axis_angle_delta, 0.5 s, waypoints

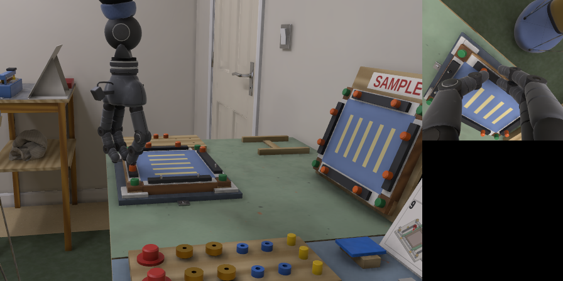R 563 -149 77, 1 -1 -100, -75 66 -2, 17, tips 0 -19 176, 15 20 178, -15 20 178. Base. Camera 721 -1117 339, 3 97 -23, 100 -2 3

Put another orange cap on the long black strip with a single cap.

position: 0.2 8.5 2.4; rotation: 0.76 0.62 -0.22 0.8; gripper: 2.0; thumb: 0.0 -0.4 0.1; index: 0.0 0.0 0.0; middle: 0.0 0.0 0.0
base: 0.0 0.0 0.0
